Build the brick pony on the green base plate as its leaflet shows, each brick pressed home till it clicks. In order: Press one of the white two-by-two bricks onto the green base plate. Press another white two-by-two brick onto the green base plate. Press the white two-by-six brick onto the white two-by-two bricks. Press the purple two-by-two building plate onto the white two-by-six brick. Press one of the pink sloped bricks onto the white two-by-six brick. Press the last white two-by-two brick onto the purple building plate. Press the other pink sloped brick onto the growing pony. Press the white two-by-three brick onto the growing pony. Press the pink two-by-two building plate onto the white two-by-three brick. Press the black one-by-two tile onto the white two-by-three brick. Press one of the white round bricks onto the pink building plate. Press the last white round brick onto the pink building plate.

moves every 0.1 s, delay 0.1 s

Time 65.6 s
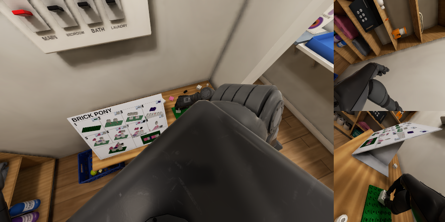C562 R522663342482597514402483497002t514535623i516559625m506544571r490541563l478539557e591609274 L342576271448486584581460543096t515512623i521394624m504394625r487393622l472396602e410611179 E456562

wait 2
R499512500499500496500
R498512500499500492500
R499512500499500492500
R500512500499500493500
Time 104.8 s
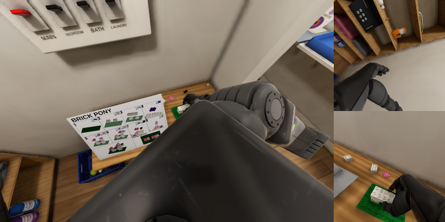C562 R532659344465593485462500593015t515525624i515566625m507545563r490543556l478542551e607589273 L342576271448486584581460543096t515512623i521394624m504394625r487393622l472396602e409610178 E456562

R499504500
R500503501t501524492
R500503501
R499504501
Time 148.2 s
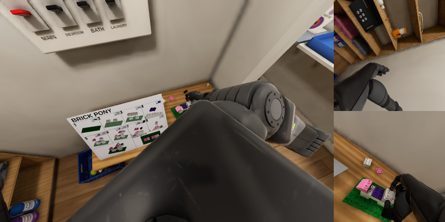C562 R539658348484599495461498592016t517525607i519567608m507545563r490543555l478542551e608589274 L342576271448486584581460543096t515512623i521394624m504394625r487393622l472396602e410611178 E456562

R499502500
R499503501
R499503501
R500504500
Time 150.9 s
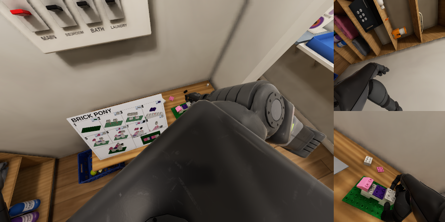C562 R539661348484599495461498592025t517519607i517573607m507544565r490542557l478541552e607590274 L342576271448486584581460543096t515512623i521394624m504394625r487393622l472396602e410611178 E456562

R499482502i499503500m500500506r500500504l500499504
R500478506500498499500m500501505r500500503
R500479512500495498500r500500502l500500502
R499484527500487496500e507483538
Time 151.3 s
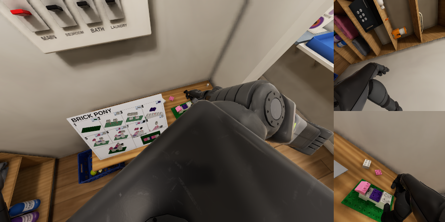C562 R539655349484599495460498592028t516517607i516577607m507543572r490541562l478540557e609587275 L342576271448486584581460543096t515512623i521394624m504394625r487393622l472396602e410611178 E456562

R500491541501480493500r500500502e501487551
R500496546503474492500r500500502l501500501e496488554
R500500540505471492500e494488547
R501501526507470492500r500499501l500500501e495488534
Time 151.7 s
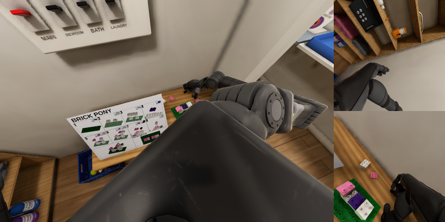C562 R539651363494600494438501578029t516517607i516577607m507544574r490541565l478540558e609581294 L342576271448487584581460543096t515512623i521394624m504394625r487393622l472396602e410611178 E456562

R503500512509469492500r500499501l500499501e498489521
R505500500510469494500e500498503
R507501494510470496500e501503494
R510503490511469497500
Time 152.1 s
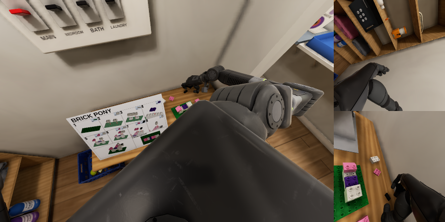C562 R541651370505600505410502544029t516517607i516577607m507544574r490540566l479539560e608577303 L342576271448487584581460543096t515512623i521394624m504394625r487393622l472396602e410610178 E456562

R513504489511468498500
R517506489510469500500
R519508490510469501500
R521510490510469502500
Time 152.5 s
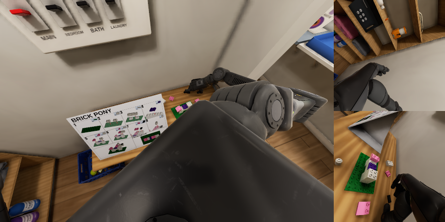C562 R548654366500597524400501495029t516517607i516577607m507544574r490540566l479539560e609579299 L342576271448486584581460543096t515512623i521394624m504394625r487393622l472396602e410610178 E456562

R521511492509470503500
R518512494507476502500
R512512497504483501500
R506508499502491501500
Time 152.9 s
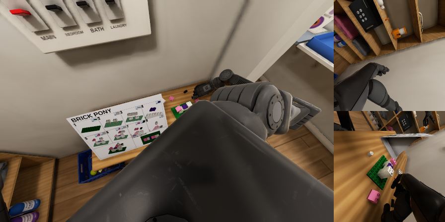C562 R555658363485593533409500459029t516517607i516577607m507544574r490540566l479539560e608584294 L342576271448486584581460543096t515512623i521394624m504394625r487393622l472396602e409610178 E456562

hold
hold
hold
hold
hold
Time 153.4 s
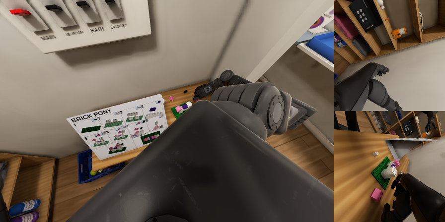C562 R556660363483593533411499454029t516517607i516577607m507544574r490540566l479539560e607585295 L342576271448486584581460543096t515512623i521394624m504394625r487393622l472396602e409610178 E456562

R498500500
hold
R498499501
hold
hold
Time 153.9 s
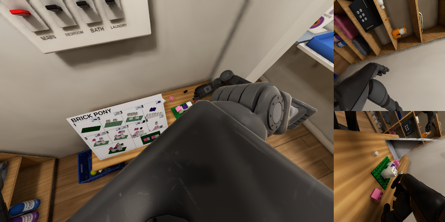C562 R556660363483593533411500454029t516517607i516577607m507544574r490540566l479539560e607585295 L342576271448486584581460543096t515512623i521394624m504394625r487393622l472396602e409610178 E456562

R499509500500500499500
R498518500
R498521500
R499518500
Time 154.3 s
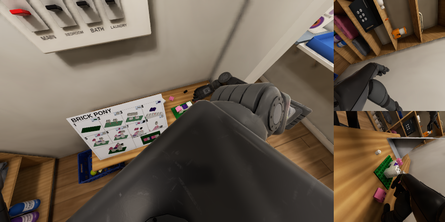C562 R556665363483593533411500454029t516517607i516577607m507544574r490540566l479539560e606587296 L342576271448486584581460543096t515512623i521394624m504394625r487393622l472396602e409610178 E456562

R499515500e496505503
R499511500t500504499i500498500
R499506500t501506500i501495501
hold
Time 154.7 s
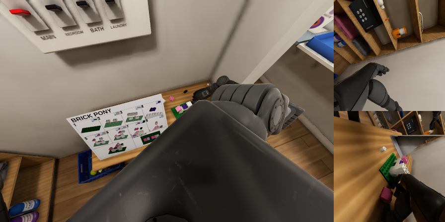C562 R556671363483593533411500454026t516519606i516576607m507544574r490540566l479539560e604590297 L342576271448486584581460543096t515512623i521394624m504394625r487393622l472396602e409610178 E456562

Ri501495500
Rt500501500i500495500
Ri500495500
Rt499496500i500495500
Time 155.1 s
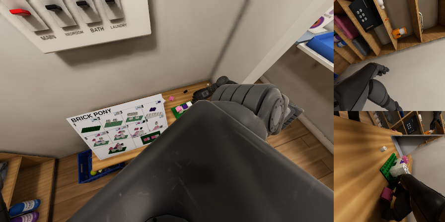C562 R556671363483593533411500454019t517523607i517570608m507544574r490540566l479539560e603590297 L342576271448486584581460543096t515512623i521394624m504394625r487393622l472396602e409610178 E456562

Ri501495500
Rt500502499i500498499
Rt501509498i501495497m500500498r500501498l500501498
Rt502514496i502491495m500500497r500500497l501500497
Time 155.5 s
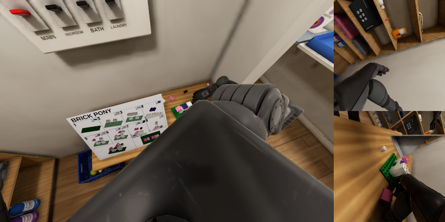C562 R556671363483593533411500454019t516521606i517565608m507544574r490540566l479539560e603590297 L342576271448486584581460543096t515512623i521394624m504394625r487393622l472396602e409610178 E456562

Rt501512497i502489495m500500497l501501497
Rt501512496i502488494m500500497r500500497l501501497
Ri502487494m500500497r500500497
Rm500500497l500500498
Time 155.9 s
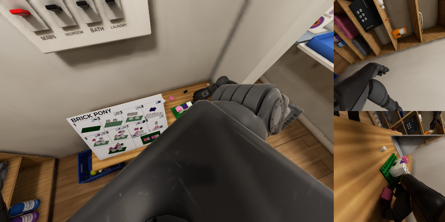C562 R556671363483593533411500454016t517524607i517566608m507544570r490540562l479540556e603590297 L342576271448486584581460543096t515512623i521394624m504394625r487393622l472396602e409610178 E456562

Ri502488495m500500497r500500497l500500498
hold
Ri502487494m500500497r500500497l500501498
hold
Rt500511496m500500497r499501498l500501498
R499498500
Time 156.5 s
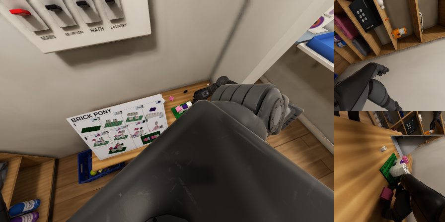C562 R556671363483593533411500454016t517525607i517567608m507544565r491540558l479541553e604590297 L342576271448486584581460543096t515512623i521394624m504394625r487393622l472396602e409610178 E456562

R499491500
R498482501i503486493m500501499r500501499l500501499
R497478500501504499500
R495478500500509499500
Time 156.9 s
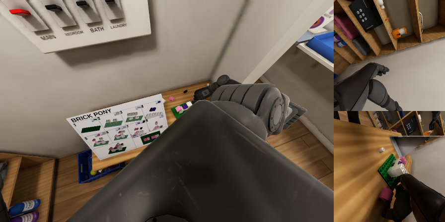C562 R556668363483593533411500454016t517525607i517566608m507544563r490541557l478542551e605589296 L342576271448486584581460543096t515512623i521394624m504394625r487393622l472396602e409610178 E456562

R491480500500518499500t499511495r500502499
R488480501499526498500
R488482501499530498500e505498478
R488482502499532499500i501487493e497513473
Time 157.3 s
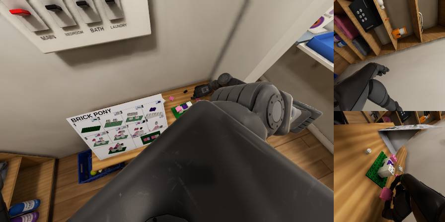C562 R553659363494593535403502477016t517525607i518566608m507545563r490543556l478542551e609584291 L342576271448486584581460543096t515512623i521394624m504394625r487393622l472396602e409610178 E456562

R490482502498534500500e494517474
R492483502498534501500e492517478
R491486498499533501500e486523475
R489490493500533501500e476534469
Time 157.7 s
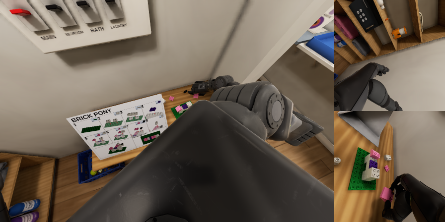C562 R551653364509594533402503519016t516525607i517567608m507545563r490543556l478542551e607589281 L342576271448486584581460543096t515512623i521394624m504394625r487393622l472396602e409610178 E456562

R485493486501534501500e463544462
R482496480502534500500e454545460
R479499475502533498500e447541461
R478501473502531497500e450532467
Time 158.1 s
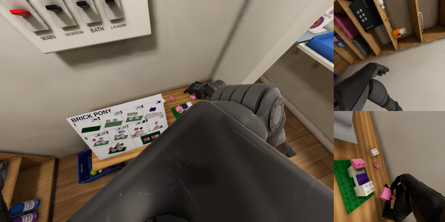C562 R545649358523594524425501567016t516525607i517567608m507545563r490543556l478542551e593606266 L342576271448487584581460543096t515512623i521394624m504394625r487393622l472396602e409611178 E456562

R480502477502526497500e462521477
R485501483502519498500e476511487
R492501491501510498500e488505494
hold
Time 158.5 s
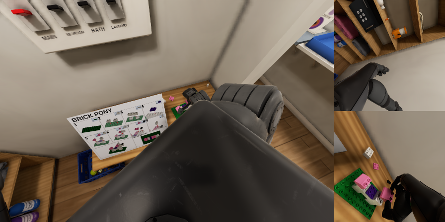C562 R538650348533593517455500590016t516525607i517567608m507545563r490543556l478542551e577616256 L342576271448486584581460543096t515512623i521394624m504394625r487393622l472396602e410611179 E456562

hold
hold
hold
hold
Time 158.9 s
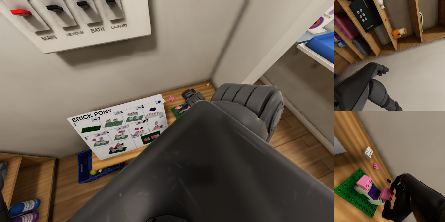C562 R537650347535592516458500591016t516525607i517567608m507545563r490543556l478542551e576616256 L342576271448486584581460543096t515512623i521394624m504394625r487393622l472396602e410611178 E456562

R500500501
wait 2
R500504501500501501500e502499500
R501507501501502501500e505498500
R501508501e507497501
R500507501e507496503
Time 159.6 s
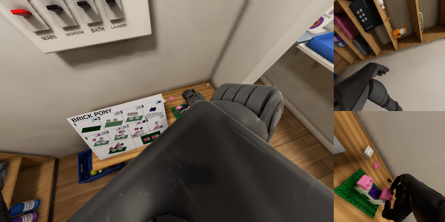C562 R537651347534593515459500591016t516525607i517567608m507545563r490543556l478542551e577616256 L342576271448486584581460543096t515512623i521394624m504394625r487393622l472396602e410611178 E456562

R499506501e508496504
R499505501e508496505
R500504501e508496505
R500504501e508496505
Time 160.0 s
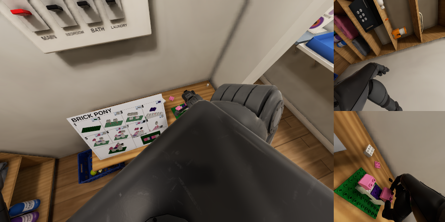C562 R538654348534593516460499591016t516525607i517567608m507545563r490543556l478542551e580614257 L342576271448486584581460543096t515512623i521394624m504394625r487393622l472396602e410611178 E456562

R500504501e505498503
R500505501e501500500
R500506501e500500499
R499506500
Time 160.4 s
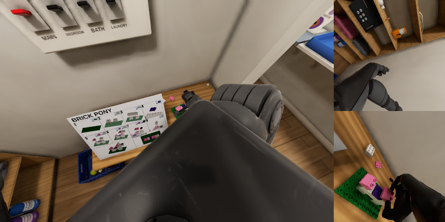C562 R538655348534593516459499591016t516525607i517567608m507545563r490543556l478542551e582613259 L342576271448486584581460543096t515512623i521394624m504394625r487393622l472396602e410611179 E456562

hold
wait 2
R500504501t500505498i501493497
Rt500500501i500499500
R500503501t500499500i500501500
